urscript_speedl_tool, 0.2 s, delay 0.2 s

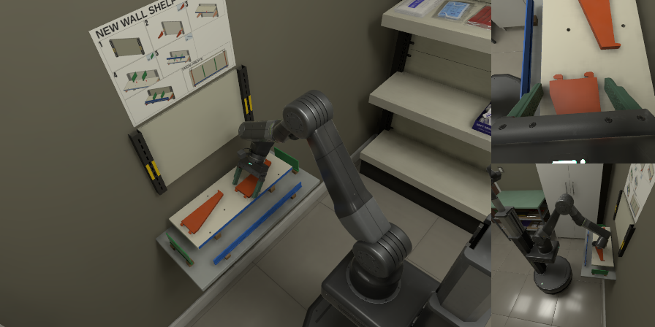R -131 1016 848, -43 79 -44, -71 0 70, 96. Base. Camera 1858, -9 72 69, 99 13 0

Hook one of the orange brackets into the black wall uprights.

speedl(in_tool([-0.003, -0.002, -0.002, 0.00, 0.01, 0.00]), a=5)
rq_move(105)
set_base([0.000, 0.000, 0.00])
